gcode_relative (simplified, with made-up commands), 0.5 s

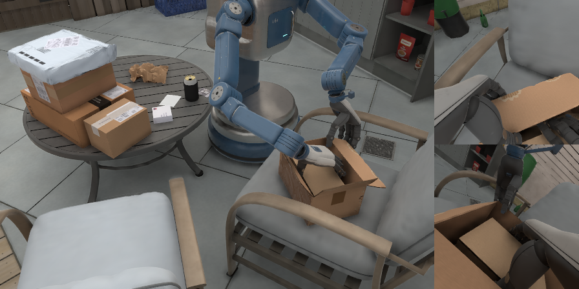R 827 -489 522, 5 10 -99, 32 94 11, 136, tips 26 -3 176, 33 169 168, 4 148 178, -19 145 174, -41 150 144. L 803 -305 561, 15 -55 -82, -38 -80 46, 87, tips 22 -11 176, 30 -121 178, 6 -117 178, -18 -114 173, -39 -116 156. Camera 1397 -1426 1538, -61 48 -63, 65 76 -4

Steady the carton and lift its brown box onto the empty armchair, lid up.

T1 G91 G1 X0.0 Y-0.1 Z0.0 A0.0 B0.0 C0.0 S125.1
T1 M100 (thumb) 0.3 1.2 -1.0
T1 M100 (middle) 2.8 3.0 -1.1
T1 M100 (ring) 2.8 2.8 -0.7
T2 G91 G1 X0.0 Y-0.1 Z0.0 A0.0 B0.0 C0.0 S72.0
